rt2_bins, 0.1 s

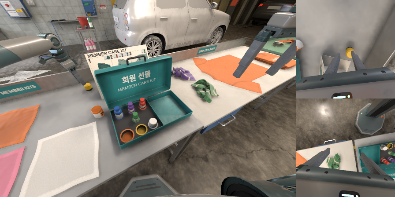R 411 -439 1161, 0 0 -100, 0 100 0, 128. L 754 380 948, 8 -11 -99, 73 68 -1, 46. Base. Head -7 45. Camera 136 -10 1349, 70 -9 -71, -12 -99 0

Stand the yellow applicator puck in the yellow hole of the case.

0 128 128 128 128 128 128 0 132 128 127 128 128 128 163 128 128 128 128 128
